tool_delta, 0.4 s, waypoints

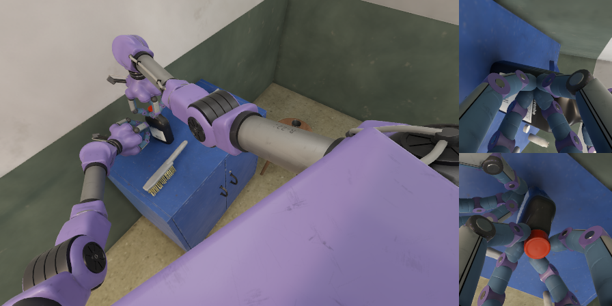R -310 650 662, -6 99 9, 74 -2 67, 20, tips 0 -22 177, 18 18 173, -17 17 173, -16 -14 173. L -365 728 635, 22 45 86, -61 -63 48, 7, tips 0 14 178, 11 1 179, 2 -12 179, -9 0 176. Camera 839, 0 82 57, 100 0 0

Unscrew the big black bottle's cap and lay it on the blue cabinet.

R500500501500500500485t501516490i479490488m511481489r518510489 L500500500500500500493t500497499i497498497m500504497r500502500
